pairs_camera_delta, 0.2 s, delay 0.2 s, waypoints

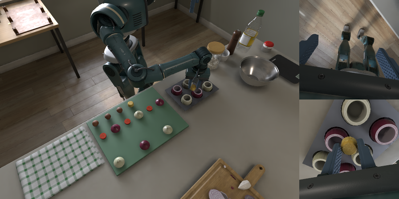R 233 -71 974, -1 59 81, -99 -11 7, 31. L 253 -532 1034, 0 59 81, -39 74 -54, 110. Base. Camera 1748, 0 -59 -81

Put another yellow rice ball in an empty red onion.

R: position x=+32 y=+5 z=+10 rotation rx=+0.0 ry=+1.9 rz=+1.8 grip=-1 | L: position x=+0 y=+1 z=+0 | base forward=+0 left=+0 turn_left=+0.0
